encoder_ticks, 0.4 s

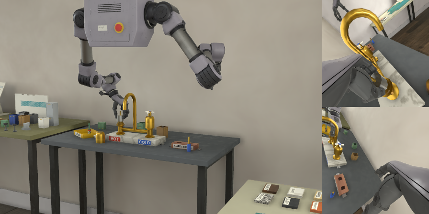R joints -8 38 133 45 -79 -4, 409 -305 358, 0 0 -100, 85 53 0, 96, tips 15 -12 123, 26 105 124, 5 106 125, -16 106 122, -40 102 103. L joints 16 14 74 50 -95 -95, 446 279 145, 0 -1 -100, 6 100 -1, 34, tips 19 -21 125, 23 -70 126, 5 -69 125, -12 -43 56, -28 -40 50. Torso joints 713. Base. Camera -1669 -1038 561, 89 44 -14, 44 -90 0
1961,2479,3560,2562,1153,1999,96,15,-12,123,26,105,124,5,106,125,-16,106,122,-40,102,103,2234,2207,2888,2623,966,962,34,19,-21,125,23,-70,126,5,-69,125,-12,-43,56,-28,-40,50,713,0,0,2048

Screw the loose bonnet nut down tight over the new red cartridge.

1961,2478,3560,2562,1152,1999,96,15,-12,123,26,105,124,5,106,125,-16,106,122,-40,102,103,2236,2207,2887,2622,962,957,39,20,-17,124,23,-74,126,5,-72,125,-12,-42,56,-27,-39,51,713,0,0,2048
